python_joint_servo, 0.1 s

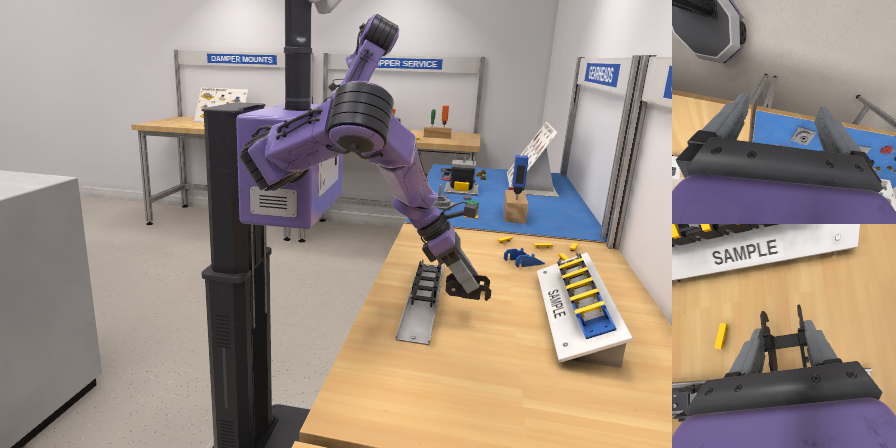R joints 124 40 41 133 29 67 88, 478 -150 91, 61 1 -79, 1 -100 0, 55. L joints 154 6 -102 110 53 -85 -88, 78 613 305, 0 0 -100, 0 100 0, 94. Torso joints 741. Base. Camera 425 -1237 537, -21 93 -30, 97 22 2
right.servo_j([2.157, 0.699, 0.716, 2.317, 0.504, 1.167, 1.542])
right.gripper.move(0.055)
left.servo_j([2.683, 0.111, -1.774, 1.924, 0.928, -1.484, -1.537])
left.gripper.move(0.094)
torso.move(0.741)
base.move(0.000, 0.000, 0.000)

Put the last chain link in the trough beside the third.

right.servo_j([2.203, 0.805, 0.649, 2.377, 0.484, 0.996, 1.398])
right.gripper.move(0.045)
